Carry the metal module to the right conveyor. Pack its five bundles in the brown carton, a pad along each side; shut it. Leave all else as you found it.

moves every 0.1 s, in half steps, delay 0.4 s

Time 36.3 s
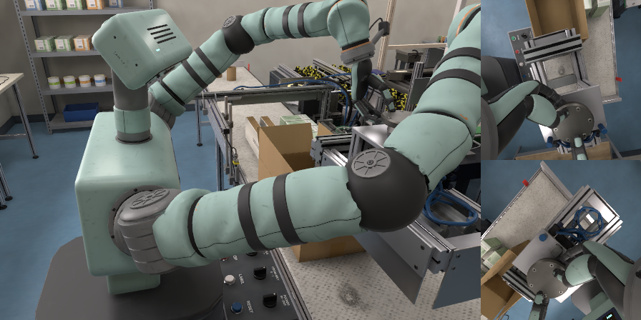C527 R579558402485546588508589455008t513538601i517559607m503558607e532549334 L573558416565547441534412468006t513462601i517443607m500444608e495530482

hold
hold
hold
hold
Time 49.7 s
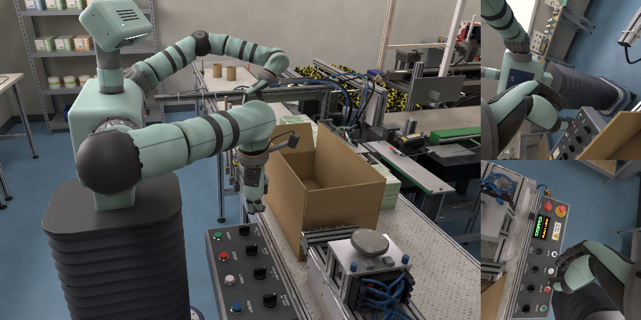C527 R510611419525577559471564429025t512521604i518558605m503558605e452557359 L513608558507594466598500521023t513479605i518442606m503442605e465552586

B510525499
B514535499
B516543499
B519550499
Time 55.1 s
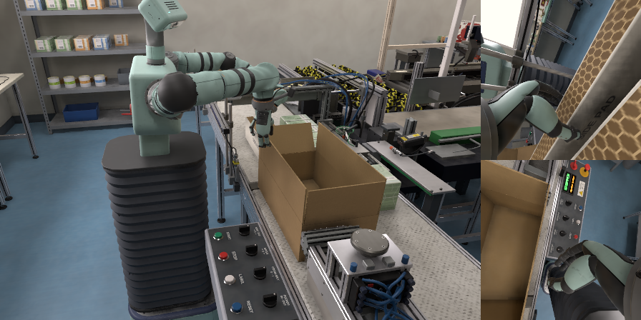C527 R523611504526576559470565430025t512521604i518558605m503558605e463557448 L527666644507594466598500520061t513498605i518423606m503424605e487587672

Lt500498500i500501500m500503500
Lt500496500i500504500m500505500
hold
Lt500496500i500504500m500505500
Lt500496500i500504500m500505500
Li500504500m500505500
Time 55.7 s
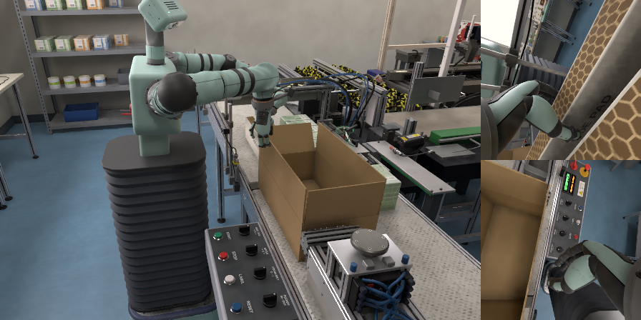C527 R523611504526576559470565430025t512521604i518558605m503558605e462557448 L527669644507594467598500520061t513498605i518423606m503424606e487589671

Lt500496500i500504500m500505500
Lt500496500i500504500m500505500
Lt500496500i500504500m500506500
Lt500496500i500505500m500503500
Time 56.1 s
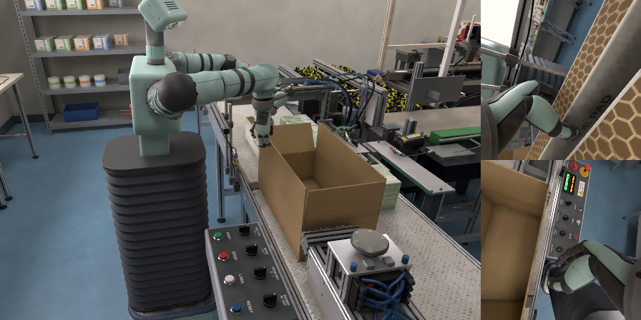C527 R523611504526576559470565430025t512521604i518558605m503558605e463557448 L527668644507594467598500520051t513493605i518428606m503430606e487589671

Lt500501500i500505500m500500499
Li500506500
Lt500497499i500502499m500503499
Lt500488499i500505499m500505500
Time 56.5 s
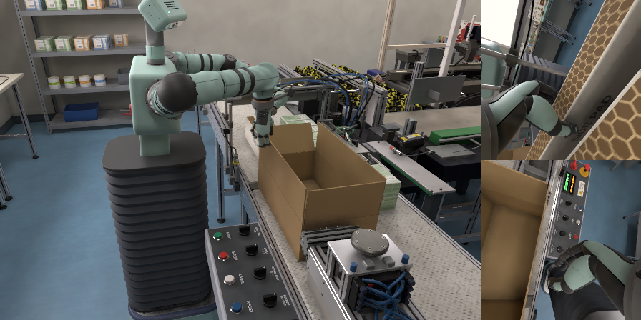C527 R523611504526576559470565430025t512521604i518558605m503558605e463557448 L527668644507594467598500520042t513490605i518433606m503435606e487589671

Lt501482497i500508498m500507499
Lt501482497i500510498
Lt501482497i500511498m500508498
hold
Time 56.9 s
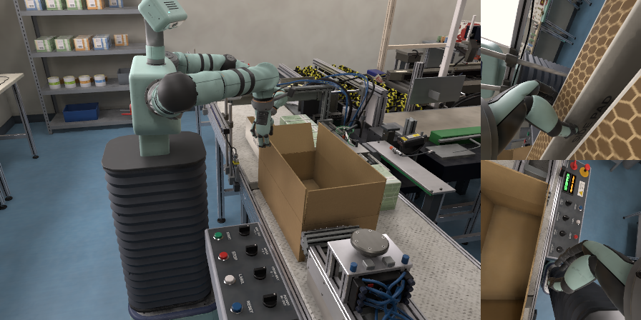C527 R523611504526576559470565430025t512521604i518558605m503558605e463557448 L527668644507594467598500520042t513491605i518437606m503436605e487589671

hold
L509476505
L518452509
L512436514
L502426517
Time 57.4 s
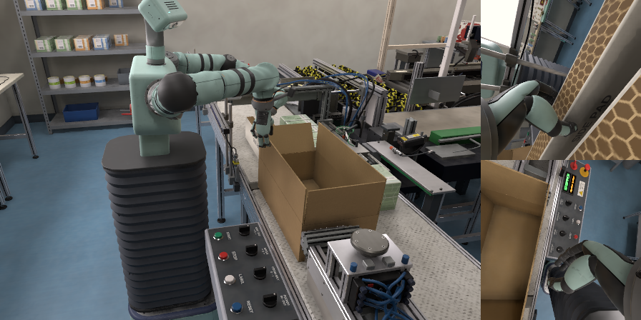C527 R523611504526576559470565430025t512521604i518558605m503558605e462557448 L527669644507594467598500520038t513488604i518437605m503437605e487589671

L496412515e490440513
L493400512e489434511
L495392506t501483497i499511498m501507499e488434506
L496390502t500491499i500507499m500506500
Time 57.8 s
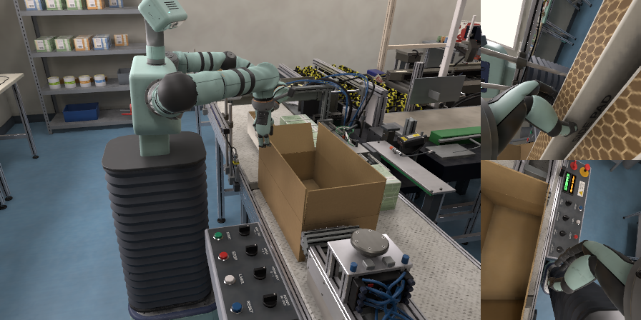C527 R523611504526576559470565430025t512521604i518558605m503558605e462557448 L530660646507594467598500520038t513488604i518437605m503437605e487584671

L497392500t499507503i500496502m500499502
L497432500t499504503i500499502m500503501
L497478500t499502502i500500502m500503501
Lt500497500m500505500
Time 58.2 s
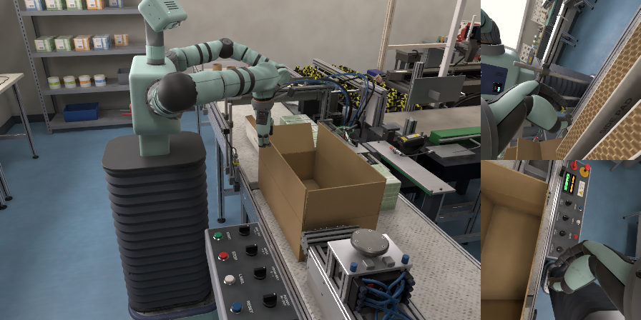C527 R522611504526576559470565430025t512521604i518558605m503558605e462557448 L530639648508594467598499520014t514472602i518447603m503444604e484569674

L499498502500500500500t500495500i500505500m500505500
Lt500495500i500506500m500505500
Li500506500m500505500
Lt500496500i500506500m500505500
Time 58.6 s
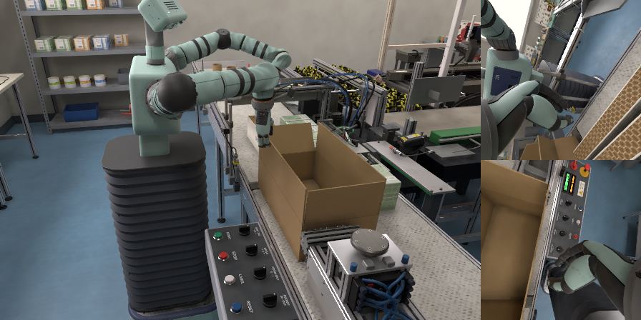C527 R522611504526576559470565430025t512521604i518558605m503558605e463557448 L529625648507594467598499520014t513475604i518447605m503447605e482561674

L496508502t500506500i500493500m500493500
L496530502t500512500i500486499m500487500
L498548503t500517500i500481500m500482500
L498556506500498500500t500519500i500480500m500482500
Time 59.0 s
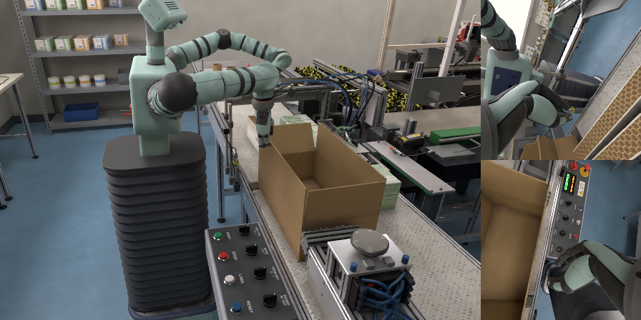C527 R523611504526576559470565430025t512521604i518558605m503558605e462557448 L530625648507594467598500520003t513469604i518453606m503453605e482561674

L496560505t500515500i500485500m500485500
L498560503
L498558503498498499500t500505500
L498560503m500498500
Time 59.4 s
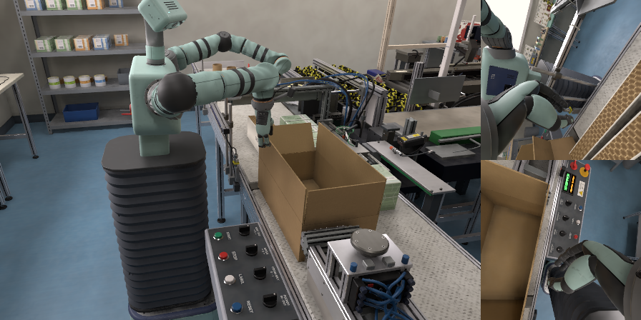C527 R522611504526576559470565430025t512521604i518558605m503558605e463557448 L530631649507594467598500520022t513478605i518443606m503443605e483565675

L496556505
L496546505
L498532503501498498500
L497514500
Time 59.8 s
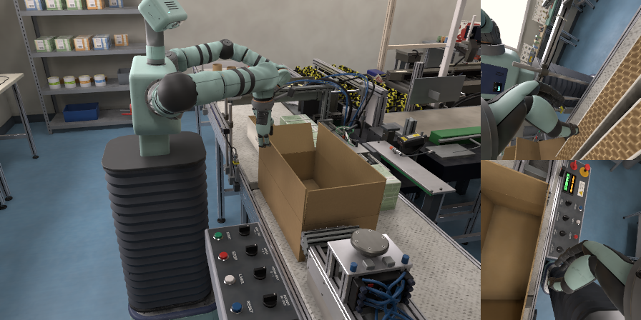C527 R523611504526576559470565430025t512521604i518558605m503558605e462557448 L530645649507594466598500521051t513492605i518428606m503429605e485574674

hold
hold
hold
L496510502
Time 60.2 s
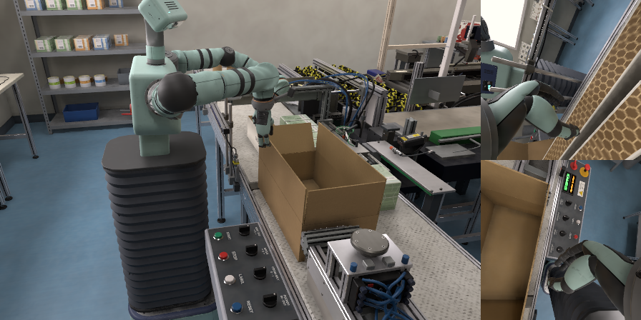C527 R523611504526576559470565430025t512521604i518558605m503558605e462557448 L530656650508594466598500522053t513494605i518428606m503428605e486581673

L496522502
L497526500
L497524500
L496524502
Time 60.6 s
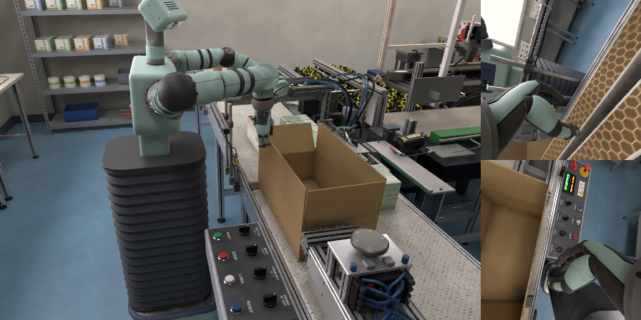C527 R522611504526576559470565430025t512521604i518558605m503558605e462557448 L530656650508594467598500522053t513494605i518428606m503428605e486581673

L497524500
L497524500
L496522502
L499512502
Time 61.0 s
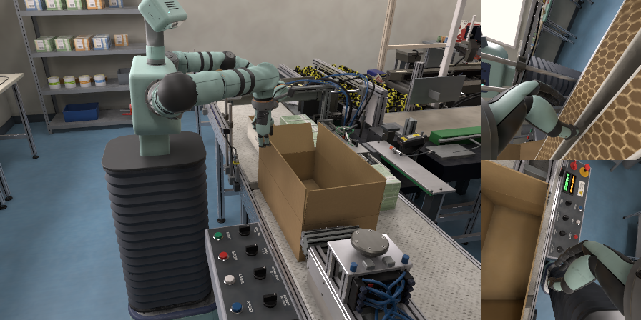C527 R523611504526576559470565430025t512521604i518558605m503558605e462557448 L529663650508594467598500522053t513494605i518428606m503428605e486585672

L497502500
hold
L497496500500500500500
hold
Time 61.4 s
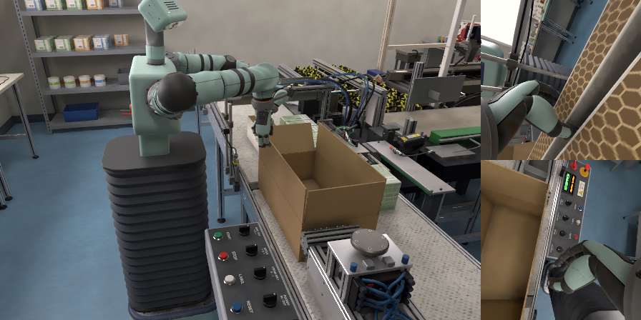C527 R523611504526576559470565430025t512521604i518558605m503558605e462557448 L529668650508594467598500522052t513494605i518428606m503428605e487590671

hold
Lt500498500i500502500m500503500
Lt500496500i500504500m500505500
Lt500496500m500505500
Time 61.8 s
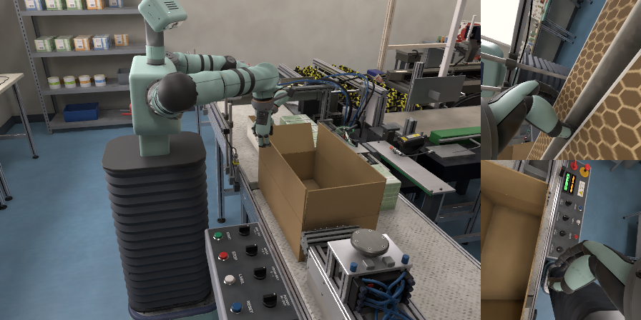C527 R523611504526576559470565430025t512521604i518558605m503558605e462557448 L529668650508594467598500522052t513494605i518428606m503428605e487590670

Lt500496500i500504500m500505500
Lt500496500i500505500m500505500
Lt500496500i500505500m500505500
Lt500501500i500505500m500501500
Lt500500499i500501500m500501500
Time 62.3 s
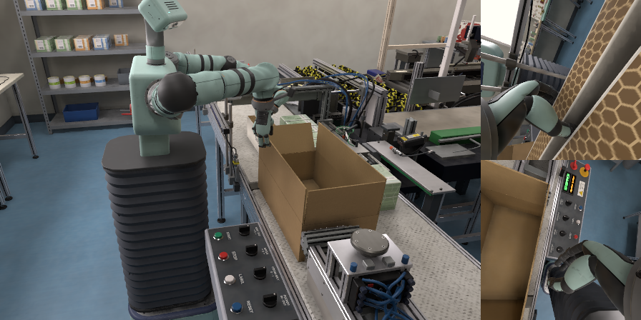C527 R523611504526576559470565430025t512521604i518558605m503558605e462557448 L529668650508594467598500522045t513491605i518432606m503433606e487590670

Lt500492499i500504499m500503499
Lt501483497i500508498m500506498
Lt501479497i500512498m500507498
hold
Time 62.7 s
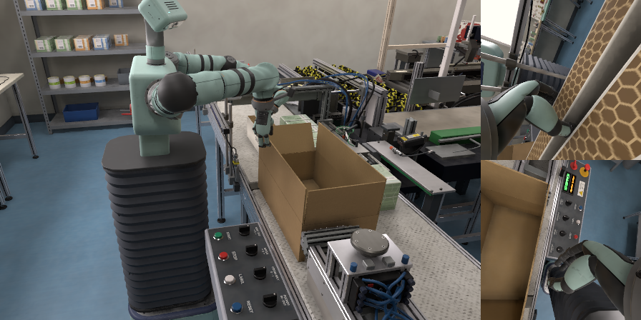C527 R523611504526576559470565430025t512521604i518558605m503558605e462557448 L529668650508594467598500522042t513490605i518436606m503436606e487590670

Lt501480496i499513497m500508498
hold
hold
L496478502
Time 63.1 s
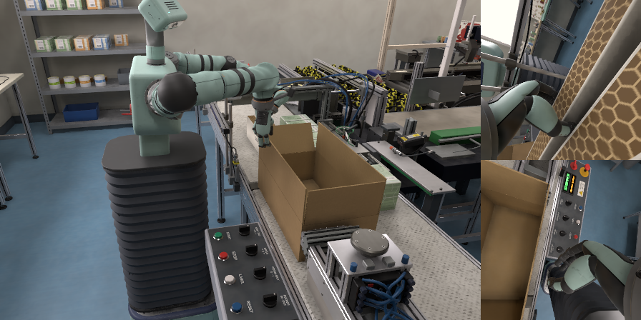C527 R523611504526576559470565430025t512521604i518558605m503558605e462557448 L529668650508594467598500522038t513488604i518437605m503436605e487590670

L496456502
L496440499
L493430500
L493420500
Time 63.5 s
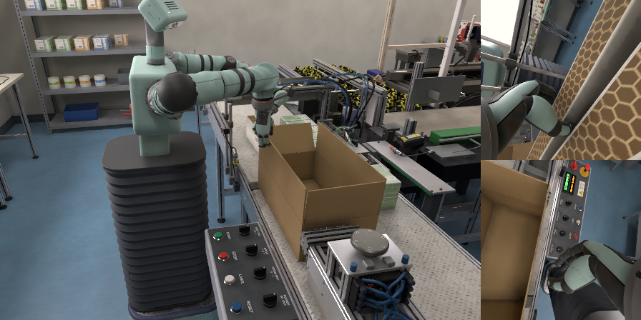C527 R523611504526576559470565430025t512521604i518558605m503558605e462557448 L529668650508594467598500522038t513488604i517437605m503437605e487590670

L496410499
L497402500e494438501
L497398500
L496394499
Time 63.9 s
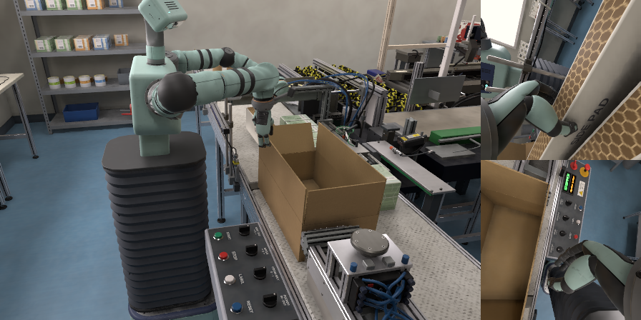C527 R523611504526576559470565430025t512521604i518558605m503558605e462557448 L529655650508594467598499522038t513488604i517437605m503437605e485581674

L496394499
L497394500
L497394500
L497396500
